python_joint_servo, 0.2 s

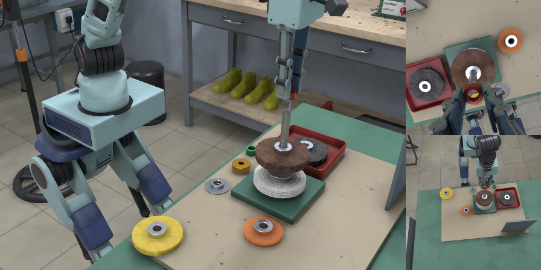R joints 22 32 40 61 -19 93 13, 576 4 271, 0 1 -100, -1 -100 -1, 27. Torso joints 288. Base. Camera 922 -691 630, -53 67 -53, 78 62 0
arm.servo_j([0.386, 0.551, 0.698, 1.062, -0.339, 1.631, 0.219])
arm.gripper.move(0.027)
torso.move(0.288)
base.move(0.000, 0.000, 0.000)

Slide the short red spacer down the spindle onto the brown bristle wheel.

arm.servo_j([0.391, 0.550, 0.696, 1.084, -0.337, 1.612, 0.220])
arm.gripper.move(0.001)
